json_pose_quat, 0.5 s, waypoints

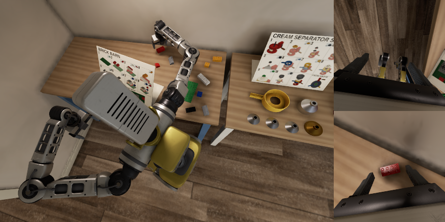R 429 -655 65, 28 -19 -94, -57 -82 0, 87. L 386 121 169, 0 0 -100, 0 -100 0, 110. Base. Camera -161 66 907, 28 -29 -92, -85 -51 -10
{"right": {"position": [0.429, -0.655, 0.065], "rotation": [0.050, 0.940, -0.292, 0.167], "gripper": 0.087}, "left": {"position": [0.386, 0.121, 0.169], "rotation": [0.000, 1.000, 0.001, 0.000], "gripper": 0.110}, "base": [0.000, 0.000, 0.000]}

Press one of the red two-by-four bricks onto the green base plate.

{"right": {"position": [0.429, -0.655, 0.022], "rotation": [0.051, 0.945, -0.275, 0.169]}}
